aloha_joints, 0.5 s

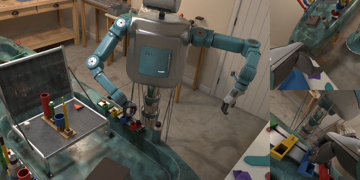R joints 48 27 -77 82 90 -79 -100, 318 -104 31, 1 1 -100, -83 56 0, 29, tips 15 25 124, 24 69 125, 6 69 125. L joints 54 88 -58 104 96 -68 -26, 364 459 248, -24 20 -95, -73 61 31, 40, tips 15 -19 124, 24 -74 125, 6 -74 126. Torso joints 467. Base. Camera 1553 144 1066, -82 -15 -55, -22 97 6
[0.945, 1.537, -1.008, 1.811, 1.670, -1.184, -0.459, 0.41, 0.015, -0.019, 0.124, 0.024, -0.074, 0.125, 0.006, -0.074, 0.126, 0.833, 0.478, -1.343, 1.427, 1.574, -1.385, -1.742, 0.31, 0.015, 0.025, 0.124, 0.024, 0.069, 0.125, 0.006, 0.069, 0.125, 0.467, 0.000, 0.000, 0.000]

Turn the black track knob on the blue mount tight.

[0.946, 1.537, -1.007, 1.817, 1.668, -1.185, -0.453, 0.41, 0.016, -0.020, 0.124, 0.024, -0.074, 0.125, 0.006, -0.073, 0.125, 0.906, 0.336, -1.429, 1.302, 1.530, -1.610, -2.081, 0.24, 0.015, 0.024, 0.124, 0.024, 0.062, 0.125, 0.006, 0.060, 0.125, 0.467, 0.000, 0.000, 0.000]
